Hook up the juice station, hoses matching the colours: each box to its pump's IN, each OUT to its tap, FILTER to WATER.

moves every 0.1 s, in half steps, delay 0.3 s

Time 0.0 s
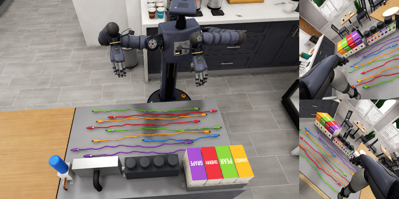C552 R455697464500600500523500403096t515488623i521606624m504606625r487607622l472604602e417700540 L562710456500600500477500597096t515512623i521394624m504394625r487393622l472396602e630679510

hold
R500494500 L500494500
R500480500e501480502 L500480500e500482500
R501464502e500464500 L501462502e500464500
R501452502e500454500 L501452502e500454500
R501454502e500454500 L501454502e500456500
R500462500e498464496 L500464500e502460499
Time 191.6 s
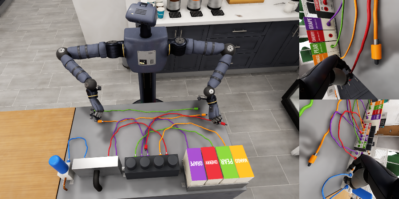C552 R402764419453570447585519451007t515532624i516563626m506544575r490540566l478539560e350709512 L613788427570567474546486588000t515457624i515439625m507455563r490457556l478458551e627711520

R482500499500504500500
R494500501500502500500
hold
hold
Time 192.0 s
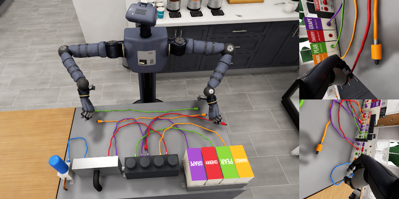C552 R388764420451573453580517443007t515532624i516563626m506544575r490540566l478539560e350711521 L613788427570567474546486588000t515457624i515439625m507455563r490457556l478458551e627711520

L500488500499500498500t508454466i512551464
L499472498498500496500t508456469i512549467
L494456496497502495500t508457470i511548469
L489444494497504493500t508458471i511547470
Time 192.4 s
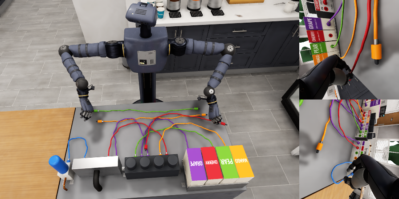C552 R388764420450573454580517442007t515532624i516563626m506544575r490540566l478539560e350711521 L613788427570567474546486588000t515457624i515439625m507455563r490457556l478458551e627711520

L483432492496506491500t507459472i510546471
L475424489497506488500t507459473i510546472
L468420488497508488500t507459474
L461422487496510491500t507460474i510545473
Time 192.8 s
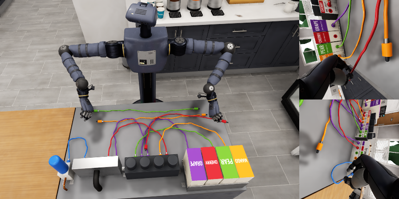C552 R388764420450573454580517442007t515532624i516563626m506544575r490540566l478539560e350711521 L612778426572563472547486587000t515457624i515439625m507455563r490457556l478458551e627710522

L457426487497510493500
L454428486495510494500
L451432485495510494500
Re499500498 L447434485495510494500e496480467
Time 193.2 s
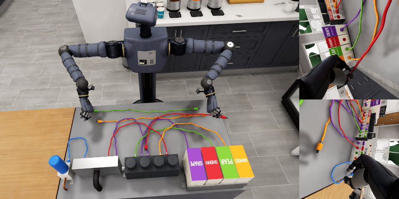C552 R388764420450573454580517442007t515532624i516563626m506544575r490540566l478539560e350711521 L605761424574557465551485585000t515457624i516439625m507455563r490457556l478458551e627709523

L445434486496510495500t507460475
L445434486496510495500
L443438487496512495500
L442438485496512495500
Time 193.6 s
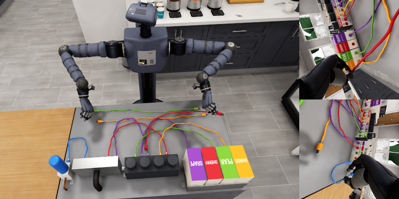C552 R388764420450573454580517442007t515532624i516563626m506544575r490540566l478539560e350711521 L594746420574552457557485581000t515457624i515439625m507455563r490457556l478458551e627706518

L440438486496512495500
L439438486496510495500
L439440486495510498500e482462456
L439440486495512498500e478460457
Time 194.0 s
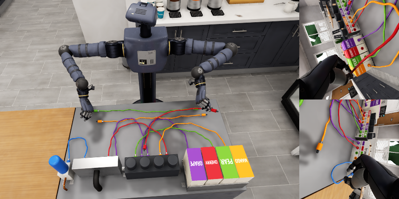C552 R388764420450573453580517442007t515532624i516563626m506544575r490540566l478539560e350711521 L581733417572548450563486576000t515457624i515439625m507455563r490457556l478458551e625702509

L440440488497512497500
R500498500 L438442489497512497500
L438442489495512498500
L438442489495512498500
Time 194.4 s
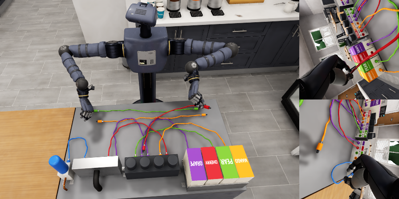C552 R388764420450573454580517442007t515532624i516563626m506544575r490540566l478539560e350712521 L568720413568545442569487571000t515457624i515439625m507455563r490457556l478458551e621695499

L438440489495512498500
L439440491495512498500
L439440493495512498500e468458473
L439442493494512496500
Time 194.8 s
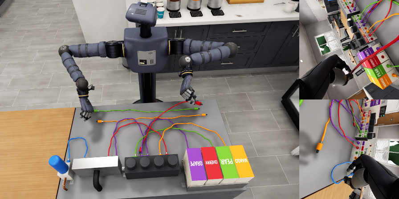C552 R388764420450573454579517442007t515532624i516563626m506544575r490540566l478539560e350711521 L555707411564541435575487565000t515457624i515439625m507455563r490457556l478458551e615687490

L439440493492512497500
L439440493493512499500
L440438495495512498500
L441438496495512498500
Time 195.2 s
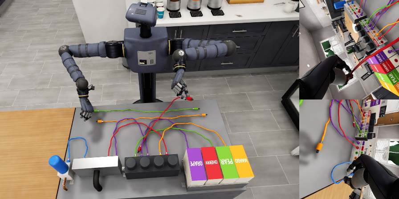C552 R388764420450573454580517442007t515532624i516563626m506544575r490540566l478539560e350712521 L541694409559537428580488559000t515457624i515439625m507455563r490457556l478458551e608679484

L440438499493512499500e463462486
L440438499493514499500
L443436500493514499500
L443436500492512497500
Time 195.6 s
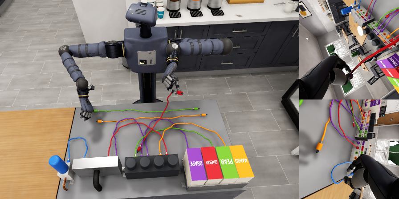C552 R388764420450573454580517442007t515532624i516563626m506544575r490540566l478539560e350711521 L528681407553533422584490553000t515457624i515439625m507455563r490457556l478458551e600672478

L444436502492512497500
L444436502493512499500
L444434504493512499500e459468497
L444434504491512500500e458468500
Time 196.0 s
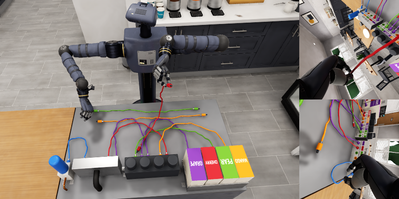C552 R388764420450573454579517442007t515532624i516563626m506544575r490540566l478539560e350711521 L515667407546528416589491545000t515457624i515439625m507455563r490457556l478458551e592664476

L445434505491512500500
L445434505490512498500
L445434505492512497500
L446434507493512499500
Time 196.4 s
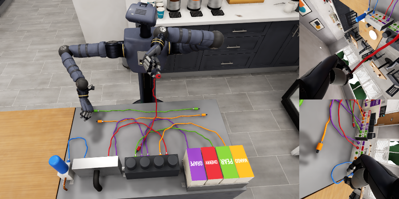C552 R388764420450573454580517442007t515532624i516563626m506544575r490540566l478539560e350712521 L503653407538523411592493538000t515457624i515439625m507455563r490457556l478458551e583658475

L447434509491512500500
L447436509491512500500
L447434509491512500500e453474508
L444434508491512500500e451474509
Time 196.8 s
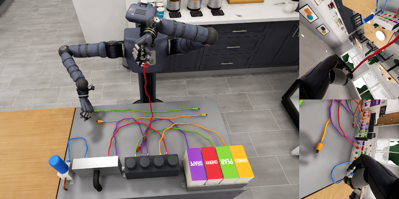C552 R387764420450573454580517442007t515532624i516563626m506544575r490540566l478539560e350712521 L491639408531518407595493530000t515457624i515439625m507455563r490457556l478458551e573653474

L443436511489512501500
L443438511489510501500
L442438509491510500500
L440438508492512502500
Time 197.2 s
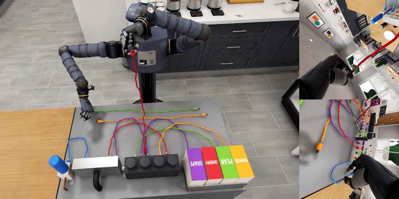C552 R388763420450573453579517442007t515532624i516563626m506544575r490540566l478539560e350712521 L479624410523512403597494522000t515457624i515439625m507455563r490457556l478458551e563647475

L437442507492512502500
L436446505492510502500e434486515
L441456501493506503500e437482527
L455470494494502505500e451480532
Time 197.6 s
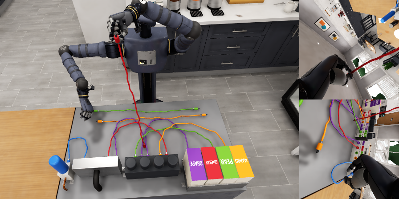C552 R387764420450573454579517442007t515532624i516563626m506544575r490540566l478539560e350712521 L466611411515506401599496515000t515457624i515439625m507455563r490457556l478458551e551644476

L502496490497496503500e498486521
L545520488501490502500e541496499
L550522488501492502500
L524512491501496502500
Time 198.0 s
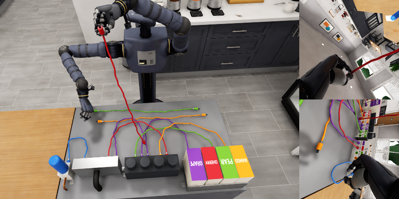C552 R387764420450573454580517442007t515532624i516563626m506544575r490540566l478539560e350712521 L454603410512502401599499512000t515457624i515439625m507455563r490457556l478458551e538641481

L501504497
hold
hold
hold
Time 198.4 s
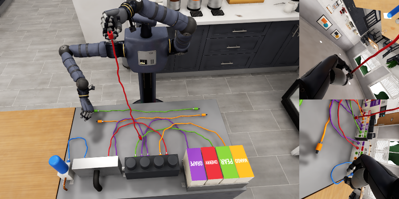C552 R388763420450573454580517442007t515532624i516563626m506544575r490540566l478539560e350711521 L462607408516503401599500516000t515457624i515439625m507455563r490457556l478458551e544640481

L509498500
hold
L503500501
L499500503
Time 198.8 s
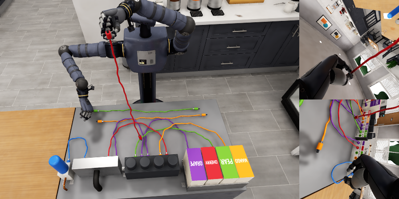C552 R387764420450573454580517442007t515532624i516563626m506544575r490540566l478539560e350711521 L461607409516503401599499516000t515457624i515439625m507455563r490457556l478458551e543640481

hold
hold
L534514493503494501500
L565530488503488501500
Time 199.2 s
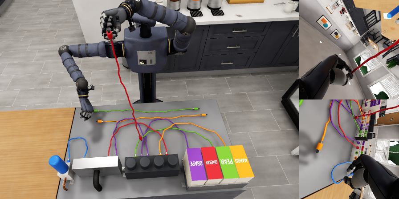C552 R387764420450573454580517442007t515532624i516563626m506544575r490540566l478539560e350711521 L461607409516503401599499516000t515457624i515439625m507455563r490457556l478458551e544640481

L580538487504486500500
L581536489504486500500e563508504
L578536488505486502500e562508506
L575536490505486502500e560510505
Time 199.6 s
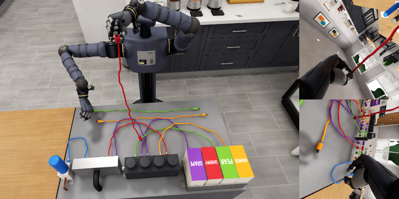C552 R387764420450573453580517442007t515532624i516563626m506544575r490540566l478539560e350711521 L470611408522504402598499522000t515457624i515439625m507455563r490457556l478458551e550641480

L573540491504486500500e559514504
L575540492504488500500e557516504
L577540491505486502500e556516507
L576540493505486502500e553518509
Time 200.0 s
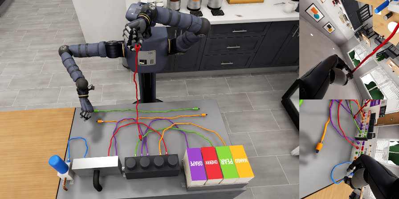C552 R387764420450573453580517442007t515532624i516563626m506544575r490540566l478539560e350711521 L487619405531507405595500531000t515457624i515439625m507455563r490457556l478458551e563643481

L574542494505486502500e551520510
L573544495505486502500e551520510
L573544495506486504500e548520509
L573544495506486504500e546524509
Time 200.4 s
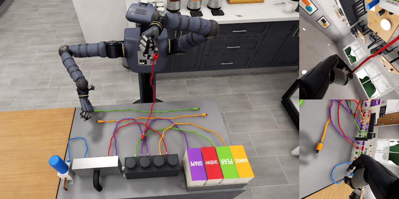C552 R388764420450573454580517442007t515532624i516563626m506544575r490540566l478539560e350711521 L504628404540510409592499540000t515457624i515439625m507455563r490457556l478458551e575646482

L573546495505486502500e544526510
L571548496505486502500e543526513
L569548497506486504500e543526513
L570548499506486504500e542528514
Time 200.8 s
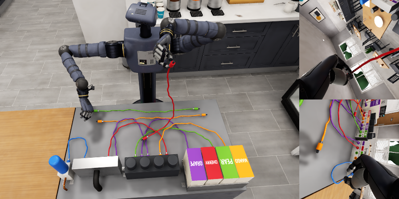C552 R388764420450573454580517442007t515532624i516563626m506544575r490540566l478539560e350711521 L520638403549515414587500549000t515457624i515439625m507455563r490457556l478458551e586651484

L570548499506486504500e542528514
L570550499506486504500e540530515
L568552499506486504500e538532515
L566554500506486504500e536532516
